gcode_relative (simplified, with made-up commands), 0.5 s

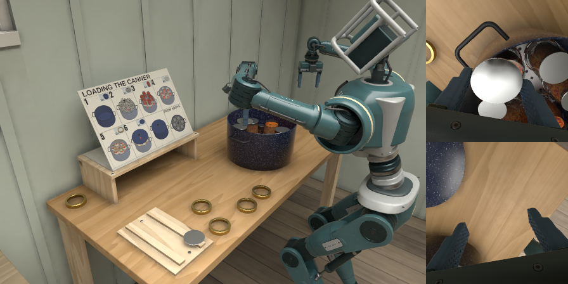R 440 -401 250, -1 0 -100, -75 -66 1, 80. L 466 129 221, 0 1 -100, 61 -79 -1, 65. Base. Camera -249 1210 765, 56 -69 -45, -77 -64 1

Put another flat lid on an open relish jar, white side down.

T2 G91 G1 X-2.1 Y-28.8 Z-30.0 A-0.1 B0.1 C1.5 S55.5
